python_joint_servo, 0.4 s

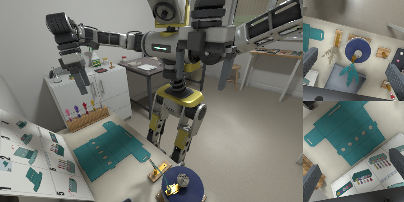R joints 102 27 -85 89 -73 93 -92, 456 -65 1088, -4 17 -99, 42 90 13, 110. L joints 2 117 28 126 -51 95 -135, 277 293 1156, 0 0 -100, 0 100 0, 110. Torso joints 428. Base. Camera 601 463 1294, -58 -64 -50, -72 69 -4
right.servo_j([1.779, 0.480, -1.490, 1.550, -1.275, 1.620, -1.606])
right.gripper.move(0.110)
left.servo_j([0.036, 2.047, 0.485, 2.204, -0.882, 1.658, -2.365])
left.gripper.move(0.110)
torso.move(0.428)
base.move(0.000, 0.000, 0.000)

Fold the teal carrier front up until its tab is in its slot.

right.servo_j([1.590, 0.799, -1.402, 1.836, -1.305, 1.475, -1.113])
left.servo_j([0.038, 2.055, 0.491, 2.193, -0.871, 1.666, -2.370])
torso.move(0.423)
